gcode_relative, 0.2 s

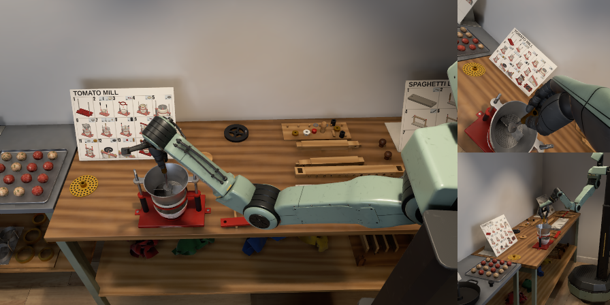R 370 666 1081, 0 0 -100, 96 26 0, 7, tips 20 42 149, 31 67 150, 8 68 149, -14 51 68. Base. Camera -423 375 1948, 70 7 -72, 8 -100 -2

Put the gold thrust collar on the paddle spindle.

G91 G1 X-0.1 Y-0.1 Z-0.9 A0.0 B0.0 C0.0 S0.0
